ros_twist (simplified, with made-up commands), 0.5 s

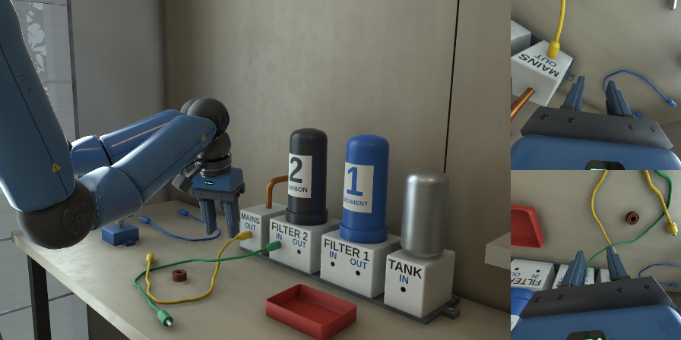R 507 -36 122, 18 11 -98, -54 84 -1, 39. L 594 171 112, 22 8 -97, -56 83 -6, 40. Base. Camera 83 -828 410, 52 83 -19, 85 -53 1

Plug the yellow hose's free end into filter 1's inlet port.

right_twist: {linear: {x: -0.112, y: 0.208, z: -0.069}, angular: {x: 0.00, y: 0.00, z: 0.66}}
right_gripper: {position: 0.045}
left_twist: {linear: {x: -0.026, y: 0.218, z: 0.047}, angular: {x: -0.05, y: -0.11, z: 0.95}}
left_gripper: {position: 0.044}
cmd_vel: {linear: {x: 0.000, y: 0.000}, angular: {z: 0.000}}
